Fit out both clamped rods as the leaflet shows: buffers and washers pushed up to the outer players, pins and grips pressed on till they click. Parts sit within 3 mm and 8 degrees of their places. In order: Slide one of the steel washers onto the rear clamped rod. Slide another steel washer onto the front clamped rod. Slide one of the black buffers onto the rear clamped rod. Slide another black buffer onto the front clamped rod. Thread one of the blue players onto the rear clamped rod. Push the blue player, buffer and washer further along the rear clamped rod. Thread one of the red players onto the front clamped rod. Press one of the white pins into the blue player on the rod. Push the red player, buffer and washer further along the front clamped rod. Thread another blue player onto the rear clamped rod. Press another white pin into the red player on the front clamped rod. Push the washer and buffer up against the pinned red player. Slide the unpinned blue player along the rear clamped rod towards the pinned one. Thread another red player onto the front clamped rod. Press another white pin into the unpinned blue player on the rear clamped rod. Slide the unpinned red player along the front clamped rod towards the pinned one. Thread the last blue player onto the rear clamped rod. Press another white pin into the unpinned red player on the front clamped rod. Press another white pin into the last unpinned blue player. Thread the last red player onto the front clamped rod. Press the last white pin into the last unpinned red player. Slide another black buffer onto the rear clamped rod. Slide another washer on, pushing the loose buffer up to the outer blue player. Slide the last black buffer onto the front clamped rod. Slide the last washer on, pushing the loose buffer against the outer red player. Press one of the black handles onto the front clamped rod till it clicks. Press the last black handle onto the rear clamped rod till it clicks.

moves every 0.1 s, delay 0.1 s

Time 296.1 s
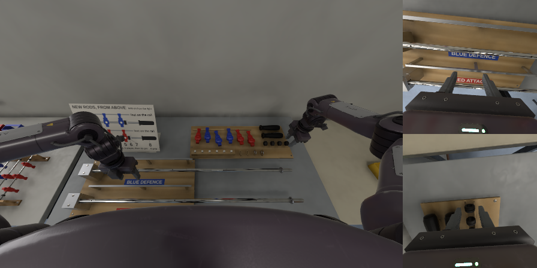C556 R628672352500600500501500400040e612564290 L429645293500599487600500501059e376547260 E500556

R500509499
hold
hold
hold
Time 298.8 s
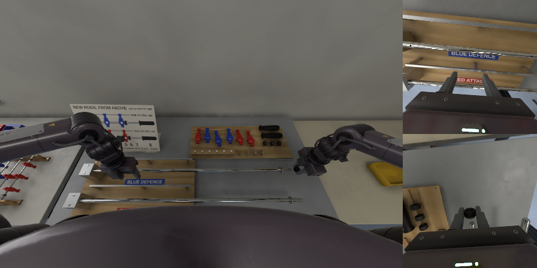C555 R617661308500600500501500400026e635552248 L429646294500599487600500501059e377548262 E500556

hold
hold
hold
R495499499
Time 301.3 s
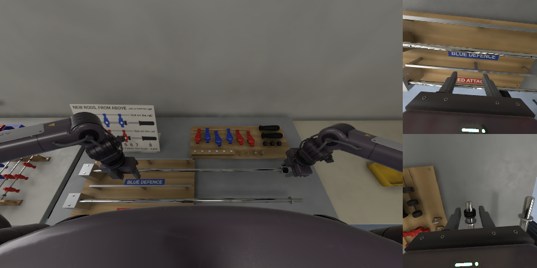C556 R604661307500600500501500400042e634553252 L429646294500599487600500501059e377548261 E500556

R500480501
R500474506
R501473514
R502483529
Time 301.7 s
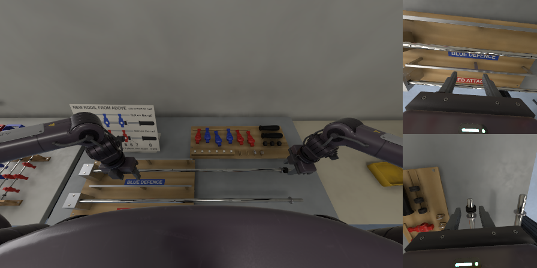C556 R604652310500600500501500400042e634551251 L429646294500599487600500501059e377548261 E500556

R503496542e492499539
R503506548e487499546
R504511549e483501546
R504515546
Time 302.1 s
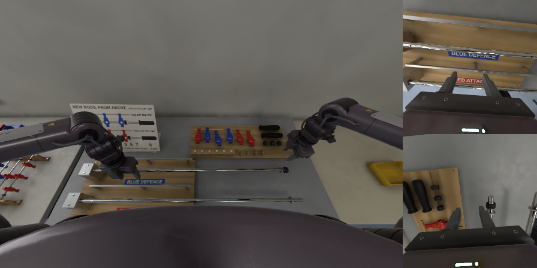C556 R605650328500600500501500400042e629550268 L429645294500599487600500501059e377547261 E500556

R503517544
R503520541
R503522537
R502521524
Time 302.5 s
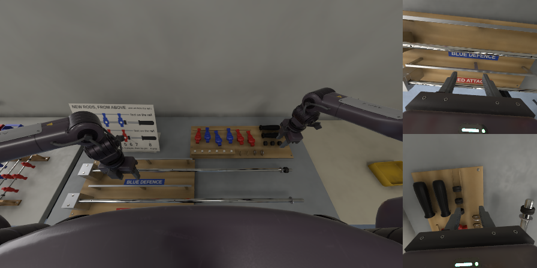C556 R607659348500600499501499400042e618555285 L429645293500599487600500501059e376547260 E500556

R501518510
R500511501
hold
hold
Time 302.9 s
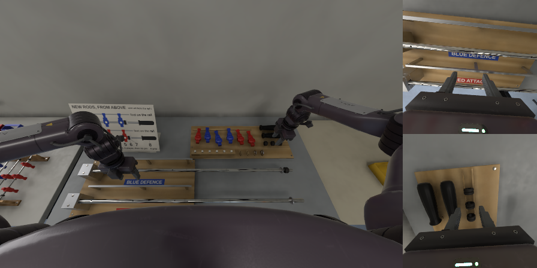C556 R607665352500600500501500400042e615558288 L429645293500599487600500501059e376547260 E500556

hold
hold
hold
R500507499
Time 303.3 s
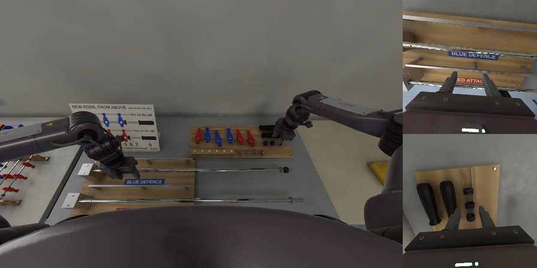C556 R607665352500600500501500400042e615558288 L429645293500599487600500501059e377547260 E500556

R500514499
R500518499
R501518500
R500514499
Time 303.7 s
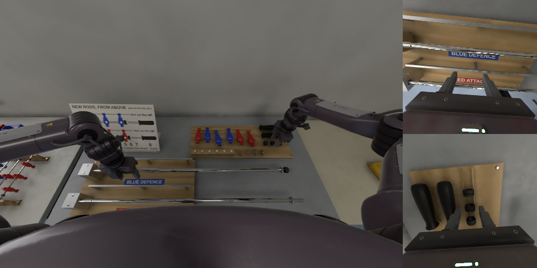C556 R607672353500600500501500400042e612562290 L429645293500599487600500501059e377547260 E500556

R500508499
R500503499
hold
hold
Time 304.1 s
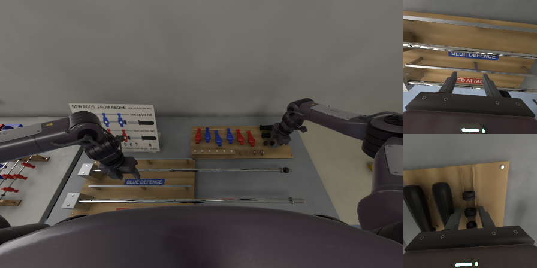C556 R607675353500600500501500400042e612563291 L429645293500599487600500501059e376547260 E500556

R500499499500500500477
hold
hold
hold
hold
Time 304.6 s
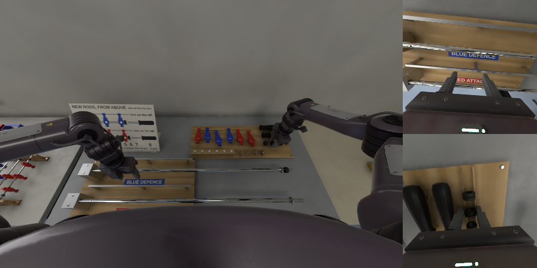C556 R608675353500600500501500400027e612563291 L430645293500599487600500501059e377547260 E500556

hold
R499500499
R499500499501500500490
hold
hold
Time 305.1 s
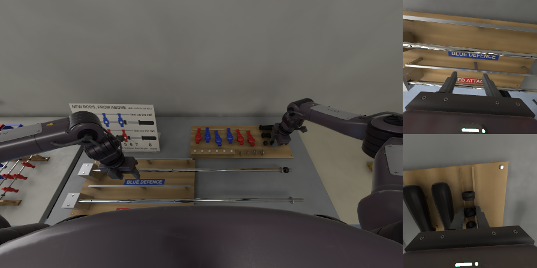C556 R607675353500600500501500400027e612563290 L429645293500599487600500501059e377547260 E500556

hold
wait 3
R500491499
R500482499
R502471495e509482494
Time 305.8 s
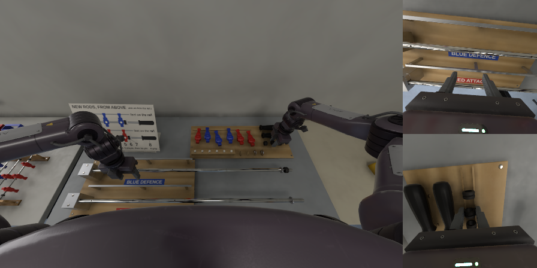C556 R607670352500600501501501400027e613561289 L429645293500599487600500501059e377547260 E500556

R505466487
R512472473
R519485460
R522493453
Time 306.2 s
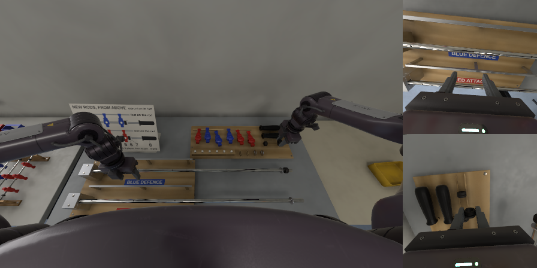C556 R613661342500600501501501400027e624554278 L430645293500599487600500501059e377547260 E500556

R522497450
R520498449
R516498448
R510499447
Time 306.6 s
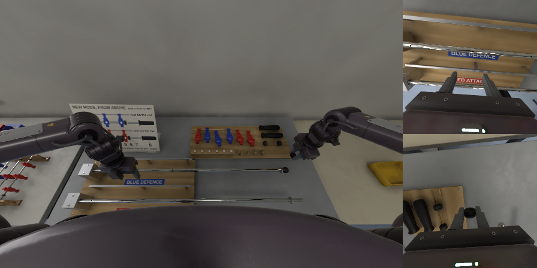C556 R621660320500600501501501400026e633552257 L429645293500599487600500501059e376547261 E500556

R505499446
R501499445
R500499446
R500500445e498498451 Le501500503
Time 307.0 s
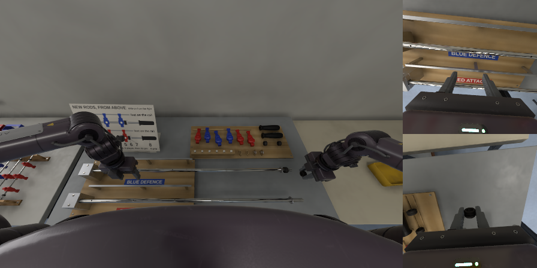C556 R623660297500600501501501400026e635550235 L429645294500599487600500501059e376547261 E500556

R498500447e493497451
R492499455e493496460
R487499466e493496472
R485500480
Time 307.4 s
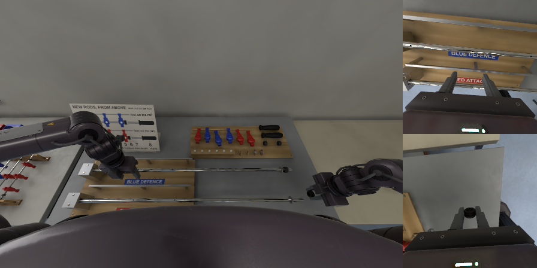C555 R620660278500600501501501400026e632549217 L429645294500599487600500501059e377547262 E500556

R486500492
R492500497
hold
hold
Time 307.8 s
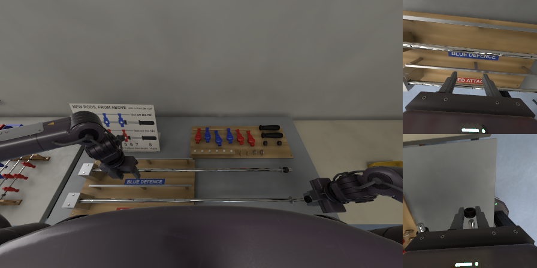C556 R616660276500600500501500400026e632548216 L429645294500599487600500501059e377547262 E500556

hold
R495499498
R490498498
R490499499
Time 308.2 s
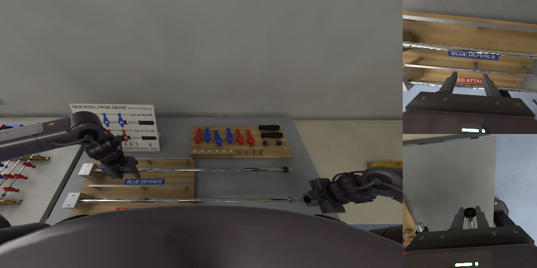C555 R614660275500600500501500400026e632548216 L429645294500599487600500501059e377547262 E500556

R493499499
R495499499
R495499499
R491500499
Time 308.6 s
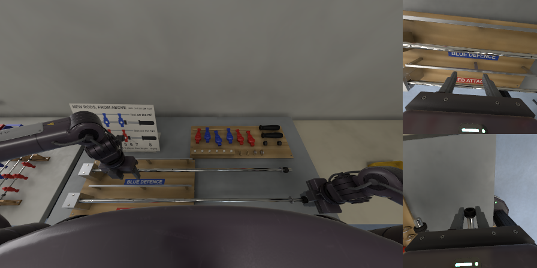C555 R612659275500600500501500400026e632548217 L429645294500599487600500501059e377547262 E500556

R485500499
R482499499
R482499499
R488499499
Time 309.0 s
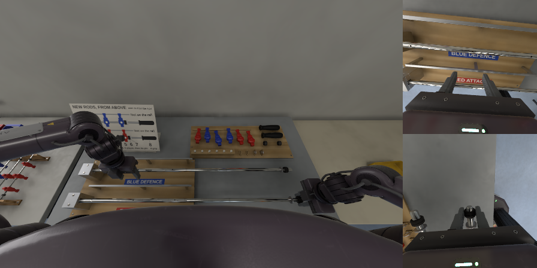C555 R605660275500600500501500400026e633548220 L429645294500599487600500501059e377547262 E500556

hold
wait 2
R500499499500500500516
hold
hold
